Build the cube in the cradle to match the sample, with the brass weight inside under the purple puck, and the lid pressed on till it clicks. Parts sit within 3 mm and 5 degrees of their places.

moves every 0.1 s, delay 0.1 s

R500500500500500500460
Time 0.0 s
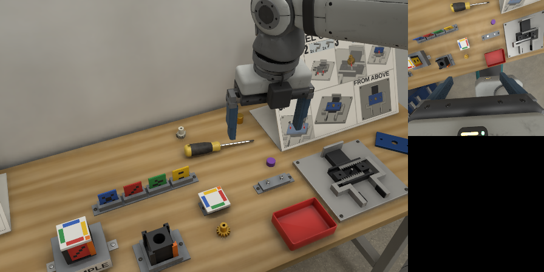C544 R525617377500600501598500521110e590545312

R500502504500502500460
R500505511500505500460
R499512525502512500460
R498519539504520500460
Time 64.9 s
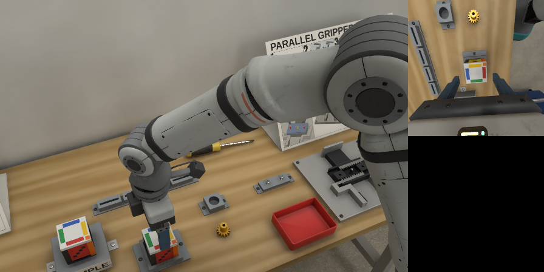C544 R475670362500600500540500408078e544557333

R500475500
R500485500
R500493500
hold
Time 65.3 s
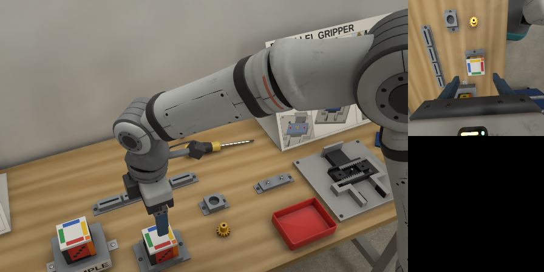C544 R475658362500600500540500408078e549554331

R500500500
hold
hold
hold
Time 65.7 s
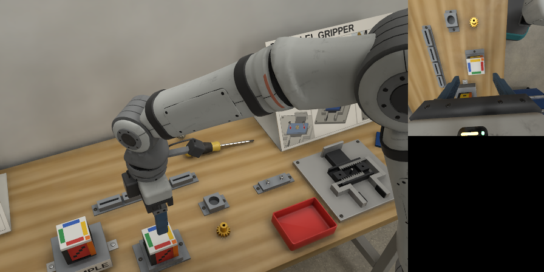C544 R475658362500600499540499408078e549554331

hold
hold
hold
hold
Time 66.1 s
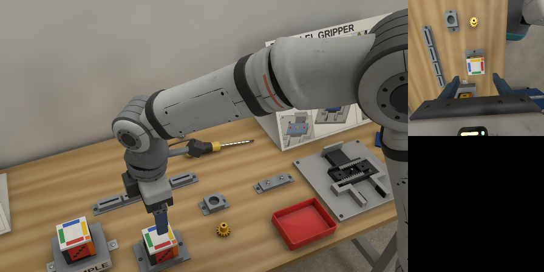C544 R475658362500600499540499408078e549554331

done
